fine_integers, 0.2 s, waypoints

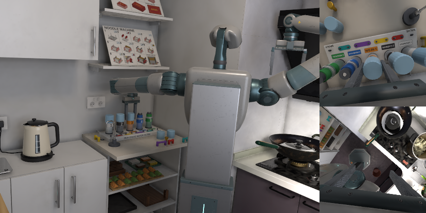R 176 -328 569, 0 0 -100, -13 -99 0, 128. L 615 634 127, 0 0 -100, -75 66 0, 60. Base. Camera -1409 -33 651, 96 21 -19, 23 -97 6
17608,-32821,56877,31319,-2044,-64,12800,61519,63385,12695,-12987,28600,-1,5978,0,0,0

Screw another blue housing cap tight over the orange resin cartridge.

17576,-32853,56877,31325,-2045,-61,12800,61456,63220,12664,-8752,30178,-9,5539,-2,1,-3
